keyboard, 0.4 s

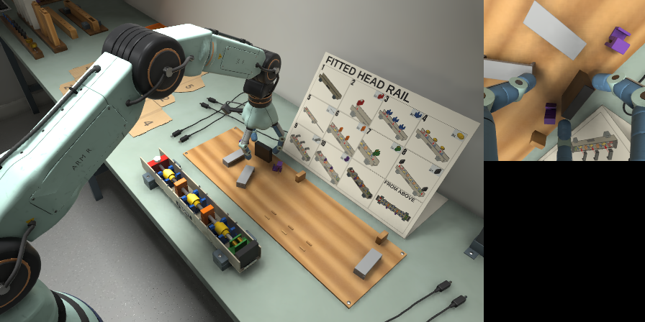R 34 698 821, 0 100 0, 69 0 73, 72, tips 0 -44 147, 38 22 146, -38 22 147. Base. Camera 752, -1 67 74, 100 2 0

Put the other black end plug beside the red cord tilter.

> f1 x9 thumb 0 6 0 index -4 -2 1 middle 4 -3 1
